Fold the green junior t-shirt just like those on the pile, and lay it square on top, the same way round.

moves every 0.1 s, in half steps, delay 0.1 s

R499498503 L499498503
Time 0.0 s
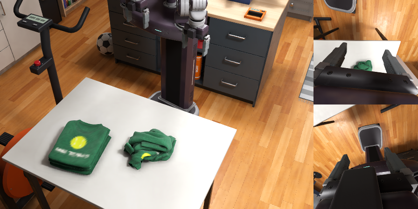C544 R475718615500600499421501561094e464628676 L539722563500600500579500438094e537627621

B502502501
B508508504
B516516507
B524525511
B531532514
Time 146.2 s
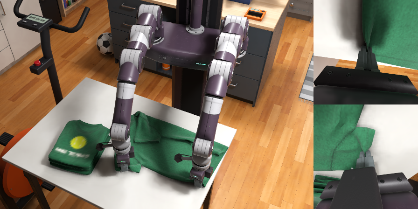C544 R463796457499600500514500401004e474697512 L537796438501600500546500589003e555695489

hold
R501502502
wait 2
L501502502
R499504503
hold
L502504503
R501502502
hold
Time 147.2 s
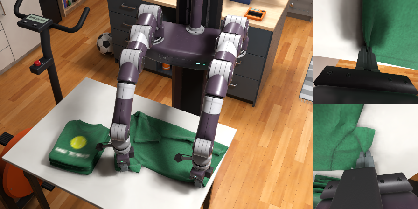C544 R463796457500600500514500401004e474698512 L537796439500600500546500589003e555695489

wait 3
R500504504
hold
hold
R501502502
hold
L501502502
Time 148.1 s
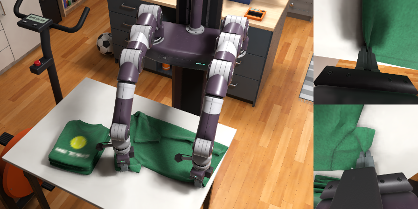C544 R463796457500600500514500401004e474698512 L537796438500600500546500589003e555695489

R499504503
L501504502
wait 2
R502502503
hold
R501504502
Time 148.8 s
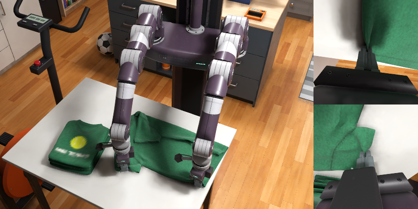C544 R463796457500600500514500401004e474698512 L537796438500600500546500589003e555695489

hold
L502502503
hold
L501504502
hold
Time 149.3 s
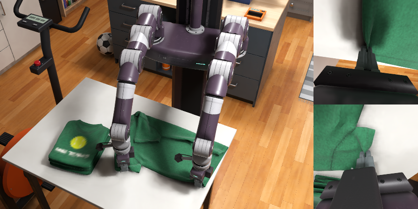C544 R463796457499600500514500401004e474698512 L537796439500600500546500589003e555695489

R499502503
hold
hold
R501504502
hold
hold
hold
R501502502
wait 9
R501504502
hold
hold
R500496504499502498500 L502500503
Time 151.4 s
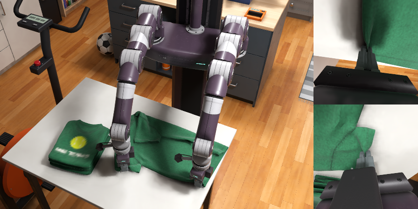C544 R463796457499600500514500401004e474698512 L537796438500600500546500589003e555695489

R500486504497504499500 L502496503
R502474508496506500500 L502490503498500501500
R505464509496508500500 L503484505497500502500
R506456515496510500500 L505480509497500502500
R508452518494510501500 L505478509497500502500
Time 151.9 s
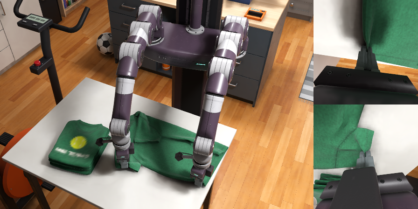C544 R464791458500600497509497400004e474690512 L537794439500600498546502589003e555691489

R511452524494516501500 L505478509495500503500
R512454530493520499500 L508480510494500501500
R516452537492524498500 L509480511492500502500
R519454547492526498500 L509480516492500502500
R522460552492528498500 L510480517490500503500
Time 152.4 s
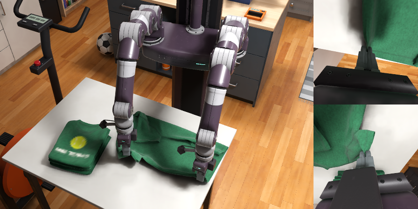C544 R467779466499599490492490401004e475671516 L539789441498600493547508588003e556682490

R525470553492528498500 L511486519490500503500
R525478553492528498500 L511488519490500503500
R525482553491530496500 L511490519490500503500
R527486556490530494500 L511492519490500503500
R529488557490532494500 L509494520490500503500
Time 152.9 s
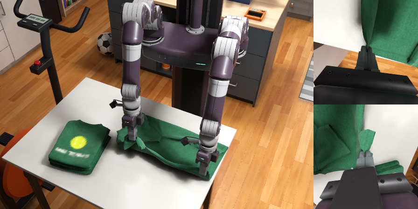C544 R473772480498598481465481408004e478655523 L542786446495599484546517587003e557673492

R529492557490530494500 L510496522490500503500
R528500555489530492500 L511496519489500504500
R530508554490530490500 L509502520490500503500
R533516555489530488500 L509504520490500503500
R532522553490530490500e507508496 L508506518490500503500e505502509
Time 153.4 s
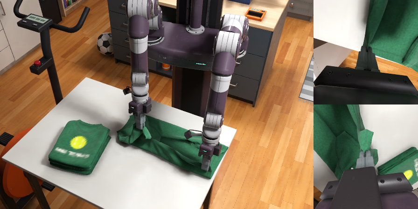C544 R481772494498596471439476424004e482650527 L544786451492596475546526585003e559668494

R527526549490528490500 L508508518490500503500
R521528541491524491500 L507508517490500503500
R521526534492520490500 L506506515490500503500
R522528531494518490500 L506510515492500502500
R519532531494518490500 L505512513492500502500
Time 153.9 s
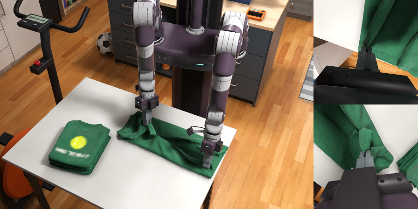C544 R487780505499593464422477442004e487656525 L546789455489594467545535583003e559669495

R517534527494518490500 L506512515495500503500
R515534524495516491500 L504510511495500503500
R512528518496512493500 L502510508494500501500
R507520512497508495500 L502508508
R505512509498506497500 L503504505
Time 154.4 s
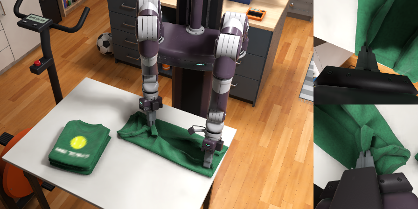C544 R491788511501592460413481455004e490667521 L547792457488592462544539581003e559672495

L501500502498500501500
hold
hold
hold
R504500507497500499500
R510502513 L499500503498502501500
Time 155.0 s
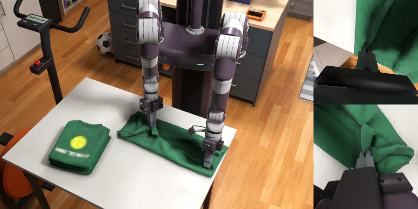C544 R491789511501591459412482457004e490669520 L547793458488591461544540580003e560672495

R514504517497500499500 L501500502497502502500
R517504518497498499500 L502502503495500503500
R516504516496498500500
R513504516497500499500 L499500503496500500500
hold
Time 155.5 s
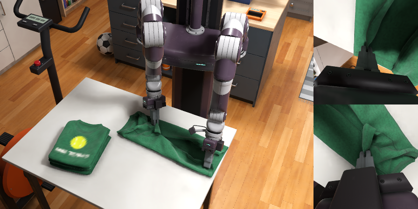C544 R495791515502590457412481457004e495673520 L547793458486590459544543579003e560673495

R501500506499500498500
R499498503
hold
hold
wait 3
R499492498504500503500 L500498500
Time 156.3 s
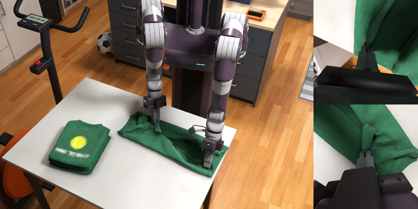C544 R496791516503590456412482457004e495674520 L547793458486590458544543579003e560674495

R498482492510498501500 L500496500
R496470484517498502500 L499492498
R492464482523496504500 L498490497
R489458476525494504500 L498488497500498500500
R487456473525494504500 L498486497
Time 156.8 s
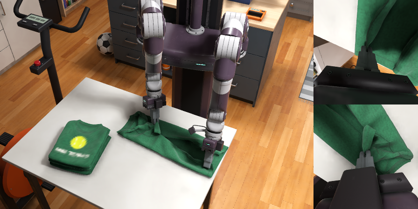C544 R495786513501594467413485453004e494663522 L547792457486590458544543579003e560673495

R484454468527490503500 L497486495503500501500
R481454465527486503500 L496484493
R480458463527484503500 L495484491502500499500
R479462462524482503500 L493484492
R476466461523478501500 L492484490502500499500
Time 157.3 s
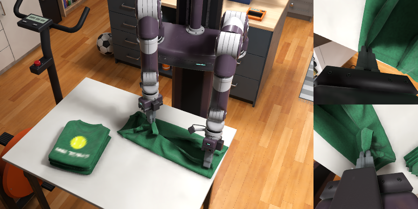C544 R491774504500599490419494442004e490650527 L546789455487590460544542580003e560670496

R476470461521474497500 L494486490
R478476460519474497500 L495488491502500499500
R479480462517476497500 L495490491
R484486470513480499500 L494492494
R488490479509486500500 L495494496
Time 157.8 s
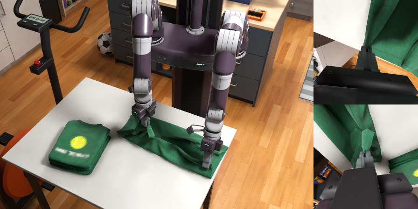C544 R485767493501600509434508426004e485651525 L545786452487591461544540580003e559668496

R494494490504494500500
hold
hold
hold
L501498502
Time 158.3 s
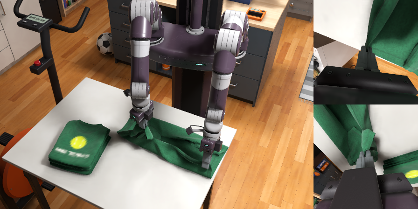C544 R483766490501599514439511422004e485653524 L544785451487591461544541580003e559667496

hold
R500500504
R502504508500502500500 L500500504
R504508516498508501500 L502502508
R508514523498514501500 L504506511498500501500
R512518530498516501500 L507506512497500502500
R514524533499518503500 L506508510497500502500
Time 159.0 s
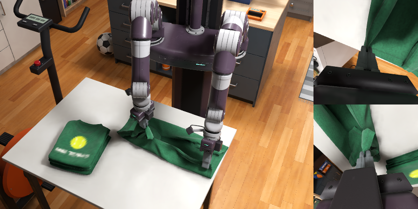C544 R484768493501599513434510425004e485653524 L545786453487591461544541580003e559668496

R514528533497520504500 L506508510497500502500
R515530535497520504500 L504510511496500500500
R515530535497518502500 L503508510494500501500
R514532533497516502500 L502508508
R512534530495514503500 L504510507497500502500
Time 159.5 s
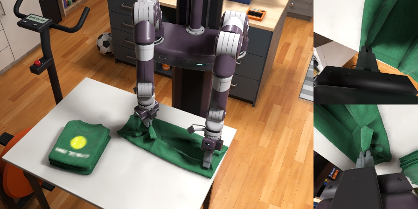C544 R488776501501599511422507438004e487655523 L546789455486589457543544579003e560670496

R510536526495512503500 L504510507497500502500
R510538522496510500500 L503510505494500501500
R509538520496510500500 L500510504
R506534515496508500500 L500508504497500502500
R504528511496506500500 L500506504497500502500
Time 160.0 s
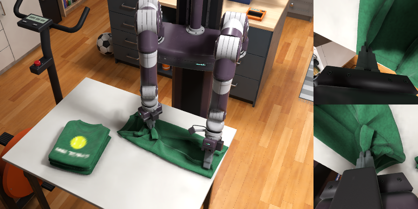C544 R490786507500600507415504447004e490661520 L547792456485588454543547577003e560674495

R502520508 L502504503
R501510506
hold
hold
R504498503500502500520 L500498504503500498516
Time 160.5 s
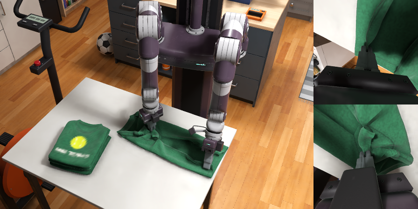C544 R491791509500600505414503449004e490665519 L547793456485587453542549576003e560675495

R510500506 L503498510509500495500
R517502509 L506500515515500494500
R519502514 L509502520521500493500
R521502518 L511502524526500493500
R523502521 L513500527529500491500
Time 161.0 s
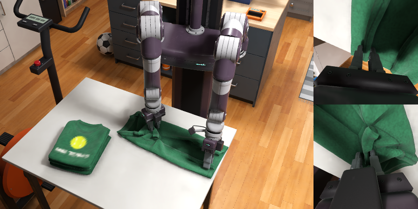C544 R494792510500600505414503450024e493666519 L548794459488592462544539581019e560673495

R529502523501502502500 L517500531527500492500
R531498524 L519498535523500492500
R530494522498504501500 L518496533519498494500
R530490520 L514490529516498496500
R528480514496504500500e523482526 L512480521512496498500e501494497
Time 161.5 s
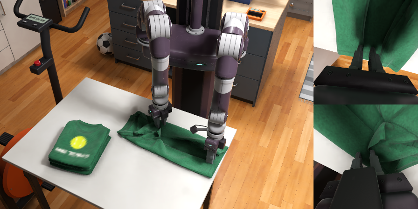C544 R502792516499600505413502451024e501665520 L552794467495599484546517587019e561671495

R525468509495506498500e517472531 L508468514506494499500e506472499
R523460504495508498500e513464532 L507460508503490501500
R520460498495506498500e512462518 L505458504501490502500e506480506
R516462496495508498500 L503460501503488501500
R514464492495508498500 L502458495501486502500
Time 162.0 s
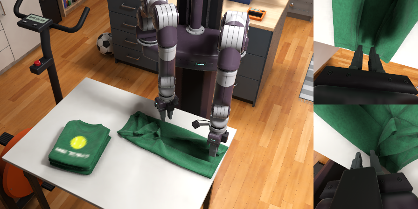C544 R508784518500600500410500456024e506658526 L555786470497599489540511591019e562663496

R512466493497508499500 L501462493500486500500
R511468491497508499500 L499464489500486500500
R510470492496508500500 L498466488501488502500
R508476493496506500500 L498470488501490502500
R505482497498504501500 L497476490500492500500
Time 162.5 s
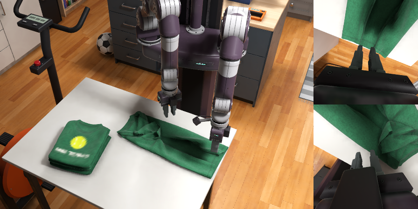C544 R512775516501600496407500463024e507650530 L555776467497599490528511595019e564655499

R504486500500504500500 L496482493500494500500
hold
hold
hold
hold
hold
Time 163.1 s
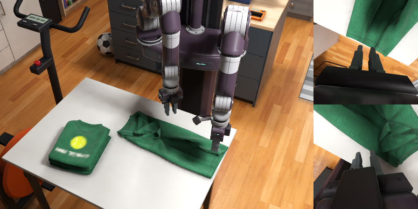C544 R513773515502600495406500466024e508647530 L554773466497599490524511597019e564653500

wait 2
R490498503500498500476 L499498503500506500525
R481498506502498499500 L498498501501512497500
R469500510502498499500 L497498499501520497500
R459500513502496499500e465502510 L497498499501526497500e498502497
R453500515503494501500e460502511 L496496497501530497500e499502494
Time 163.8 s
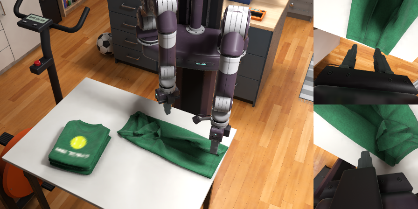C544 R508773516501600496407500464000e505647530 L554773465497600491535510593044e564653500

R451500518504494500500e460500502 L496498497501534497500
R449500519504496500500e461500496 L497498495500538496500e499502494
R451502518504496503500e462498494 L498498497502538495500
R453502519504494503500 L496498497503536496500
R454504521503494501500 L496498497501536497500
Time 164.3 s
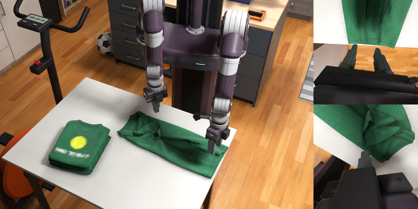C544 R495772519501600500408501460000e494647532 L553772464498600493563507577044e563654499

R456506520500494500500 L498498497501536497500
R458510519500494500500 L497498495501538497500
R460516518500496500500 L497498495501538497500
R463520516500496500500 L498498497499536498500
R468520516498494501500 L498498497499532498500
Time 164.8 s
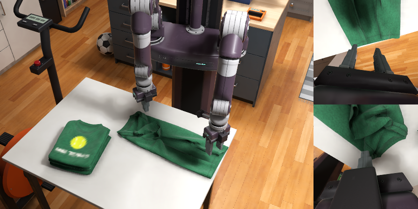C544 R483775523501600501410501455000e484649534 L552773462498600495586504551044e563655498

R474518515 L498498497501528497500
R480514513500498500500 L497498499501522497500
R488512511500498500500 L498498501500516500500
R495506507
L501498502500502500500
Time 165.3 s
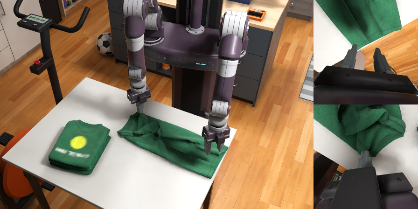C544 R477780526500600501412501453000e479653534 L552773461498600495595503532044e563655498

R499498503
hold
hold
R499506503e500510509 L500498500500506500500e499502498
R498516505e499518510 L499500498500512500500e501502497
